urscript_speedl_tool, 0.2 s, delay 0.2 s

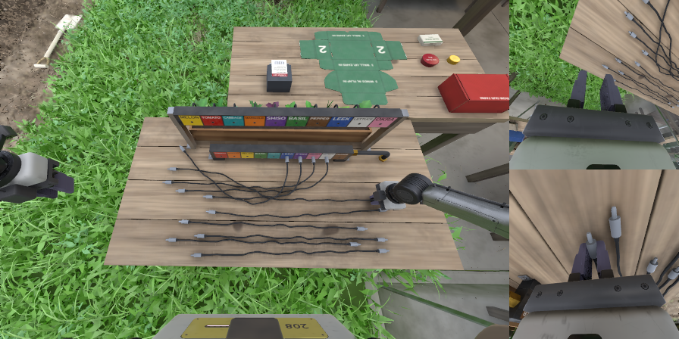R 478 709 147, 0 100 1, -1 1 -100, 12. L -450 405 114, 0 100 0, 94 0 34, 25. Base. Head 0 69. Camera 739, 0 93 36, 100 0 0

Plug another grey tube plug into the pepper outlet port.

speedl(in_tool([-0.022, -0.080, -0.005, 0.02, 0.00, -0.68]), a=5) # right
rq_move(254) # right
speedl(in_tool([0.000, 0.000, 0.000, 0.00, 0.00, 0.00]), a=5) # left
rq_move(187) # left
set_base([0.000, 0.000, 0.00])
set_head([0.00, 0.00])
